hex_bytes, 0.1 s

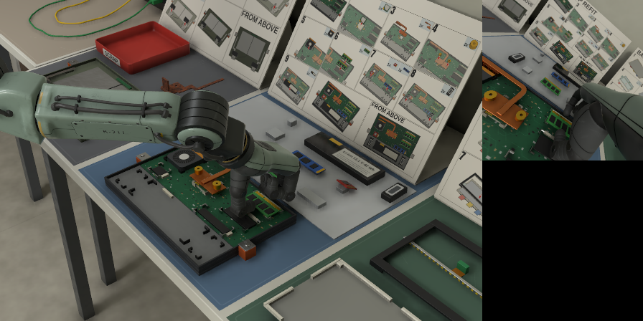R 18 775 950, 0 100 0, 80 0 59, 20, tips 22 30 129, 23 83 130, 8 54 76, -13 51 68. Base. Camera 790, -2 58 81, 100 3 0

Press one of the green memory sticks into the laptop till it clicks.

8008007E6800800800D2F800800800800800800800800800800800800800800800
